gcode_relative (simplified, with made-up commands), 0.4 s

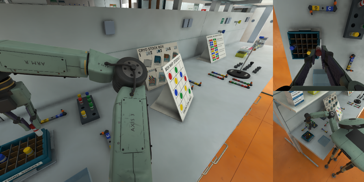R 598 223 142, 0 -1 -100, 25 -97 1, 16. Base. Camera 238 -31 453, 76 -30 -57, -36 -93 0

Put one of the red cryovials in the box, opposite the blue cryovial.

G91 G1 X-8.8 Y9.4 Z-25.3 A0.0 B0.0 C0.0 S10.6
